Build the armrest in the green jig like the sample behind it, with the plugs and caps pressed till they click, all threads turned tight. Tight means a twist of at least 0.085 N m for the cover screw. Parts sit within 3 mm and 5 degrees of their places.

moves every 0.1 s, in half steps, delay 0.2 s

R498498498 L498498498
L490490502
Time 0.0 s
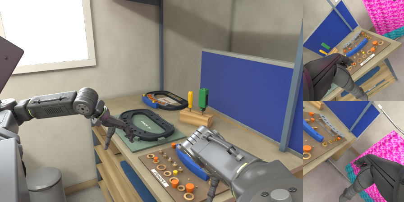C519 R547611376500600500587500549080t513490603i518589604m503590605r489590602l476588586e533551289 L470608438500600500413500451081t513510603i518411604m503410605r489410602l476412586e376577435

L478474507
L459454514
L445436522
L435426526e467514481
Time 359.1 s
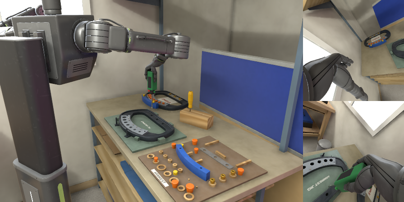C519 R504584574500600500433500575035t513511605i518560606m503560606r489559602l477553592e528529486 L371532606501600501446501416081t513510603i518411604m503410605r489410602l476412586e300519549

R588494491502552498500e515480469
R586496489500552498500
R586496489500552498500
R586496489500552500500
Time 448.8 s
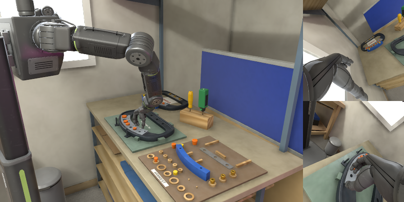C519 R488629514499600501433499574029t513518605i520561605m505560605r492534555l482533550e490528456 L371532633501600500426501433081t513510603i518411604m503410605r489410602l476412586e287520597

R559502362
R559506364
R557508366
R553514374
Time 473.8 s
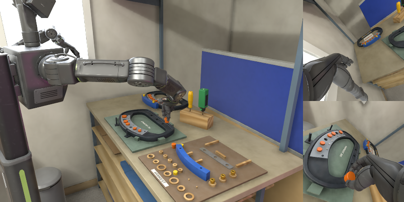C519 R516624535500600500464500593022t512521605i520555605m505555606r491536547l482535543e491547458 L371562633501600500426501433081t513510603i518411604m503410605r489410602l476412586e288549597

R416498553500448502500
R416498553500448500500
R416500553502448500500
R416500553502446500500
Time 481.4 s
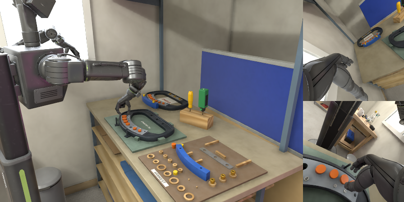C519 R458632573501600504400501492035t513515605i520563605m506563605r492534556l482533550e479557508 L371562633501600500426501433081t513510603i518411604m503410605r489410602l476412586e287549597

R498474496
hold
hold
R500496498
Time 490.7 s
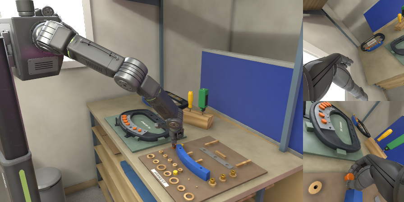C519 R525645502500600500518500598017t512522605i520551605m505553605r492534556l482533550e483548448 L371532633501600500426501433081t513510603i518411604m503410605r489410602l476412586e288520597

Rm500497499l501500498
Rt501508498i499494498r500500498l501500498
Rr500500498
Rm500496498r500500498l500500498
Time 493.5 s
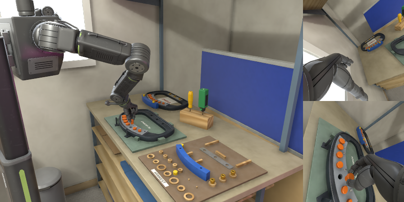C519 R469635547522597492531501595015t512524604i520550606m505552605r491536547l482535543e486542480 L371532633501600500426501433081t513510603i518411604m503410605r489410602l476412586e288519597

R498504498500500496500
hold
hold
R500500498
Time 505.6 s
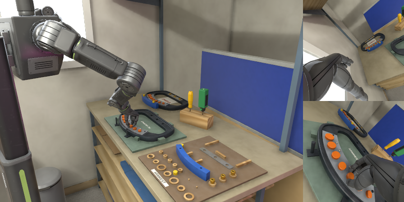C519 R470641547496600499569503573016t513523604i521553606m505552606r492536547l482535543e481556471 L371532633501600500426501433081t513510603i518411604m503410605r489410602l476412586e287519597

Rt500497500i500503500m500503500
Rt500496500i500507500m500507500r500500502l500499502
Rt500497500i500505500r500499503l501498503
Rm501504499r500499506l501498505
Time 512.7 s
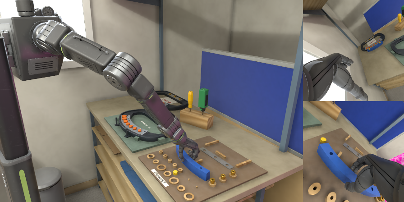C519 R537643466500600500592500539032t513517604i520562605m506561605r492534555l482533550e478541430 L371532633501600500426501433081t513510603i518411604m503410605r489410602l476412586e288520597

Ri500497500m500496500
Rt500504500i500497500m500496500
Rt500504500i500497500m499500500
Rt500501500i500497500m500501500
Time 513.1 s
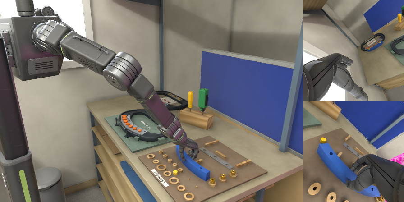C519 R537643466500600500592500539024t513521604i520558605m506557605r492534555l482533550e478541430 L371532633501600500426501433081t513510603i518411604m503410605r489410602l476412586e288520597

Rt500499500i500499501
Rt500505499i500499500m500497499
Rt501510497i500497499m500494498r500500498l500500498
Rt501514496i499495498m500492498l501500498
Rr500500498
Ri499494499r500500498l501501498
Rm499493498r500500498
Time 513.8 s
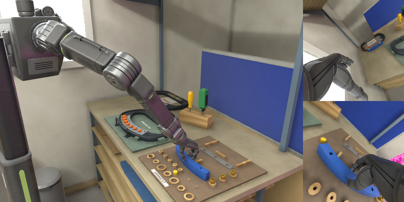C519 R537643466500600500592500539020t513523604i519557605m506556605r492534553l482533548e478541430 L371532633501600500426501433081t513510603i518411604m503410605r489410602l476412586e288520597

Rr500500498l500500498
Rr500500498l500500498
hold
Rr500500498l500500498
hold
R498486500r500500498l500501498
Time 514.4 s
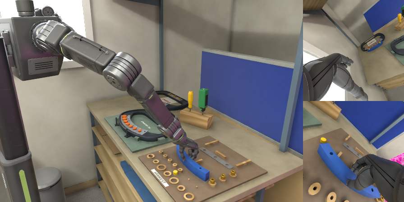C519 R537643466500600500592500539020t513523604i519556605m505556605r492534550l482533545e478541430 L371532633501600500426501433081t513510603i518411604m503410605r489410602l476412586e288520597

R498462500
R492436508
R475416519t500512497r499501499l500501499
R450416540500498500500
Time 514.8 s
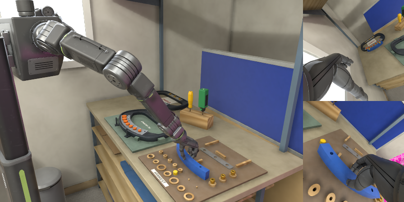C519 R537639467500600500592500539020t513523604i519557605m505556605r492534548l482534543e478537429 L371532633501600500426501433081t513510603i518411604m503410605r489410602l476412586e288520597

R424428563
R405444582500496500500e493468480
R396456594r500501499
R394466600500496500500
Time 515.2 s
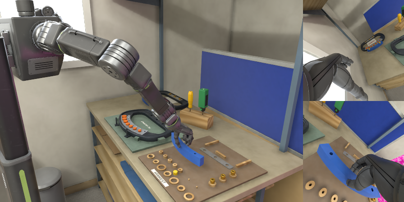C519 R528627474500600500592500539020t512523604i519556605m505556605r491535547l482535543e476529423 L371532633501600500426501433081t513510603i518411604m503410605r489410602l476412586e288520597

R390474600
R390480600500496502500
R388484600
R388488600500496502500
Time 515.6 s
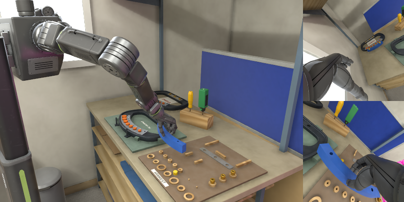C519 R510623492501600500591500541020t512523604i519556605m505556605r491536547l482535542e478529425 L371532633501600500426501433081t513510603i518411604m503410605r489410602l476412586e288519597

R388492600
R388494602502496500500e527542573
R388496600502496500500e527546587
R388496600
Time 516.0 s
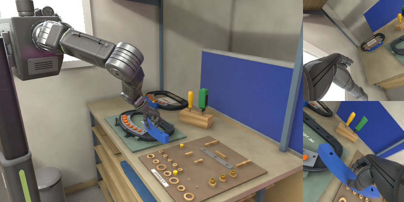C519 R493621508500600500591500543020t512523604i519556605m505556605r491536547l482535542e481535433 L371532633501600500426501433081t513510603i518411604m503410605r489410602l476412586e288519597

R388496600500496500500
R394496594
R405498586500496500500e506550604
R409498581502496502500e515512631
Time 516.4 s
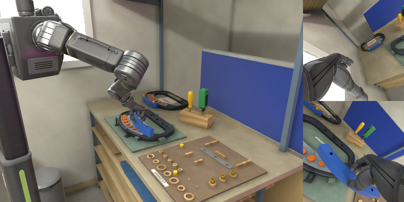C519 R478621521500600500590500544020t512523604i519556605m505556605r491536547l482535542e484544448 L371532633501600500426501433081t513510603i518411604m503410605r489410602l476412586e288519597

R407500581e525452693
R405500584e513410747
R409502585500498498500e486404754
R417504581e458426723
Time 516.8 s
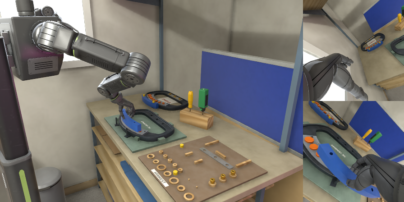C519 R461622536498600501589501546020t512523604i519556605m505556605r491536547l482535542e487542474 L371532633501600501426501433081t513510603i518411604m503410605r489410602l476412586e288519597

R431514565498498498500e446464662
R450526544e454498598
R471530523e468516551
Re483516521
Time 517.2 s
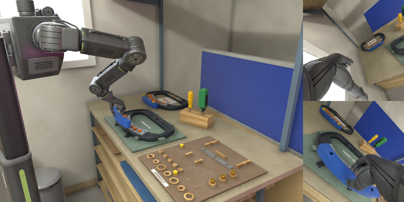C519 R451624546500600500589500546020t512523604i519556605m505556605r491536547l482535542e481534503 L371532634501600500426501433081t513510603i518411604m503410605r489410602l476412586e288520597

hold
hold
hold
hold
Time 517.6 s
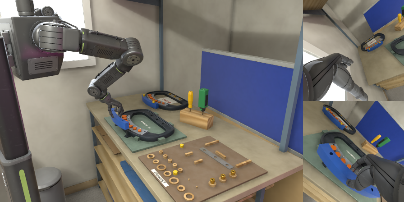C519 R450627547500600500589500547020t512523604i519556605m505556605r491536547l482535542e479536505 L371532633501600500426501433081t513510603i518411604m503410605r489410602l476412586e288519597

hold
hold
hold
R502498494
hold
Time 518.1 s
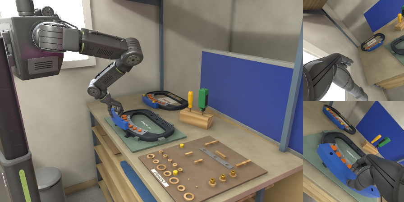C519 R450627547500600500588500547020t512523604i519556605m505556605r491536547l482535542e479536505 L371532633501600500426501433081t513510603i518411604m503410605r489410602l476412586e288520597

hold
hold
R500500496500500498500e496498508
R500506498506500488500m500492497e474486545
R502510498511500478500e447466588
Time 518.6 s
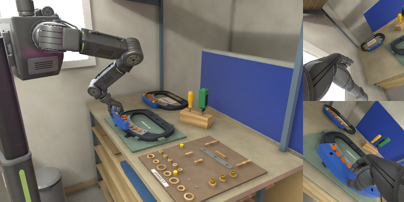C519 R450626547500600500588500547020t512523604i519556605m505556605r491536547l482535542e479536505 L371532633501600500426501433081t513510603i518411604m503410605r489410602l476412586e288520597

R504508502511500478500e445466588
R506504502e460474561
hold
hold
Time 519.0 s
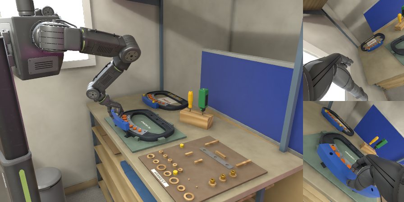C519 R451628548509599505588489546020t512523604i519556605m505556605r491536547l482535542e472531516 L371532633501600500426501433081t513510603i518411604m503410605r489410602l476412586e288520597

hold
hold
hold
hold
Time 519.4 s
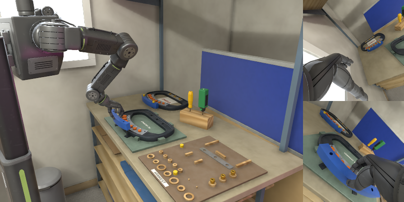C519 R451628548510599505588488546020t512523604i519556605m505556605r491536547l482535542e471531517 L371532633501600500426501433081t513510603i518411604m503410605r489410602l476412586e288519597

hold
hold
R502498498
R502498498502498498500
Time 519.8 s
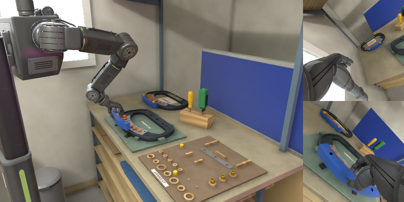C519 R451628548510599505588488546020t512523604i519556605m505556605r491536547l482535542e471531517 L371532633501600500426501433081t513510603i518411604m503410605r489410602l476412586e288519597

hold
R502500498
R500500498500500500500
hold
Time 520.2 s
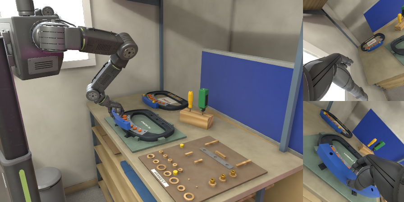C519 R451628548511599506587487547020t512523604i519556605m505556605r491536547l482535542e471531517 L371532633501600500426501433081t513510603i518411604m503410605r489410602l476412586e288519597

hold
hold
R502498498
hold
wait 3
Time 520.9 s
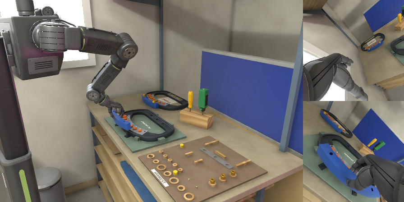C519 R452628548511599506588488547020t512523604i519556605m505556605r491536547l482535542e471531517 L371532633501600500426501433081t513510603i518411604m503410605r489410602l476412586e288519597

R506502502502500498500
R512504504504500496500
R512506504
hold
hold
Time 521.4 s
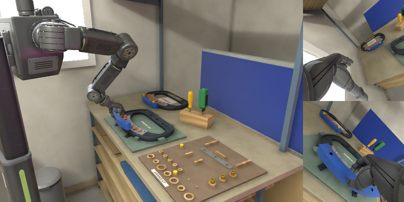C519 R453629549512599507587486547020t512523604i519556605m505556605r491536547l482535542e471532517 L371532633501600500426501433081t513510603i518411604m503410605r489410602l476412586e288519597

hold
R500498498
hold
hold
hold
hold
R500498498
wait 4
R500498498
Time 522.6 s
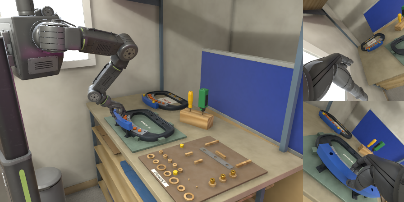C519 R454629549512599507587486547020t512523604i519556605m505556605r491536547l482535542e471532517 L371532633501600500426501433081t513510603i518411604m503410605r489410602l476412586e288519597

hold
R500498500
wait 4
R500500498502500498500
hold
hold
Rt500511497i500496499m500492496
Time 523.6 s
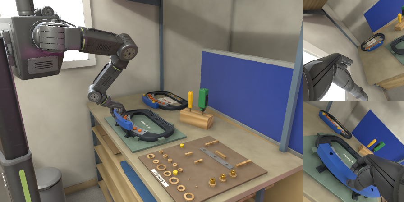C519 R454629550513599508587485546020t512523604i519556605m505556605r491536547l482535542e471532517 L371532633501600500426501433081t513510603i518411604m503410605r489410602l476412586e288519597

hold
hold
hold
hold
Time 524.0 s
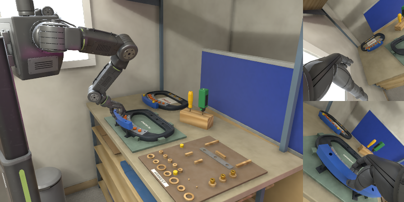C519 R454629550513599508587485546020t512523604i520556605m506556604r491536547l482535542e471532517 L371532633501600500426501433081t513510603i518411604m503410605r489410602l476412586e288519597

hold
hold
R502498498
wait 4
R498498496
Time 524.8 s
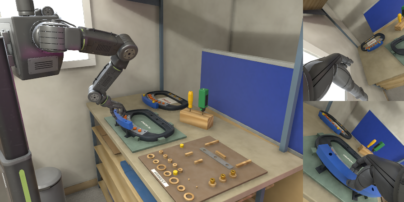C519 R454629550513599508587485546020t512523604i520556605m506556604r491536547l482535542e471532517 L371532633501600500426501433081t513510603i518411604m503410605r489410602l476412586e288519597

R498498496502500500500
hold
hold
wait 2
R500490498e504494496 L500490496e502494502
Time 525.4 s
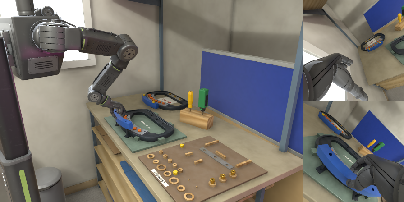C519 R454629550513599509587484546020t512523604i520556605m506556604r491536547l482535542e471532517 L371532633501600500426501433081t513510603i518411604m503410605r489410602l476412586e288519597

R500482498e504484496 L500482496e502484502
R500476498e504478496 L500476496e502478502
R500482496t501512497m499492497e502482498
hold
hold
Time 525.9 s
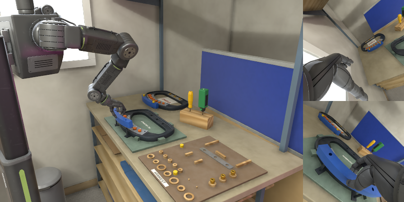C519 R454626550513599509587484546020t512523604i520556605m505556604r491536547l482535542e472530516 L371529633501600500426501433081t513510603i518411604m503410605r489410602l476412586e288517597

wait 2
R500498498
R504498500 B498500500
R506498504 B496500500
R510498506 B493500500
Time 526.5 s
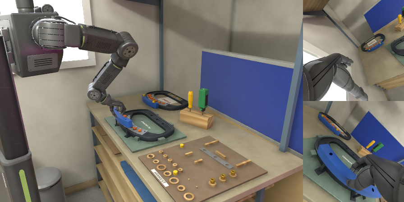C519 R454626550513599509587484546020t513523604i520556605m505556604r491536547l482535542e472530516 L371529633501600500426501433081t513510603i518411604m503410605r489410602l476412586e287517597

R514496511 B491500500
R520498513 B489500500
R523498517 B488500500
R525498521e502490500 B486500500
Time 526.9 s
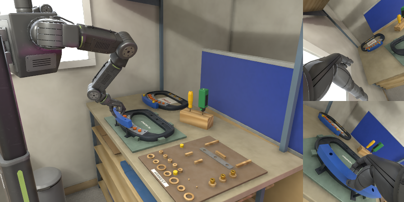C519 R453626549513599509587484546020t513523604i520556605m505556604r491536547l482535542e470529513 L368529631501600500426501433081t513510603i518411604m503410605r489410602l476412586e285517595

R529498523e502490500 B485500500
R529498525e500486504 B484500500
R531498525 B484500500
R533498527 B483500500
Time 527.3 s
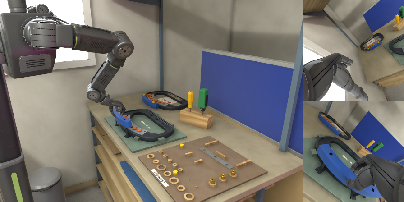C519 R453626549513599508587485546020t513523604i520556605m505556604r491536547l482535542e465528509 L364529627501600500426501433081t513510603i518411604m503410605r489410602l476412586e280516591

R535496527 B483500500
R533496527 B484500500
R531498525 B485500500
R529498525e500492502 B486500500
